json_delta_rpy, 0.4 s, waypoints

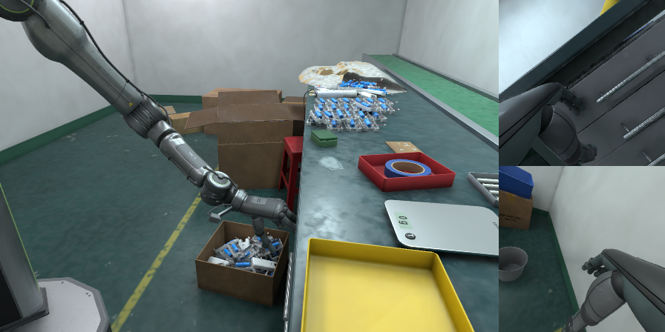R 728 -265 883, 0 0 -100, 100 0 0, 114, tips 18 -13 147, 25 124 148, 5 125 149, -15 125 145, -33 123 122. L 438 727 586, 37 31 -88, -68 -56 -48, 69, tips 18 -11 148, 28 -99 149, 7 -97 149, -12 -48 78, -25 -46 71. Camera 969 246 1143, -75 51 -41, 57 82 -1

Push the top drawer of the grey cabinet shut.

{"right": {"position": {"x": 0.5, "y": 0.9, "z": 0.0}, "rotation": {"roll": 0.0, "pitch": -0.1, "yaw": 0.0}}, "left": {"position": {"x": -40.6, "y": -36.0, "z": 20.4}, "rotation": {"roll": -2.4, "pitch": 2.5, "yaw": -2.1}, "grip": 0.63, "thumb": {"thumb_x": 0.1, "thumb_y": -0.1, "thumb_z": 0.0}, "index": {"index_x": 0.0, "index_y": 0.4, "index_z": 0.0}, "middle": {"middle_x": 0.5, "middle_y": -3.9, "middle_z": 0.7}, "ring": {"ring_x": 0.0, "ring_y": -0.2, "ring_z": -0.7}, "little": {"little_x": 0.3, "little_y": 0.1, "little_z": 0.0}}}
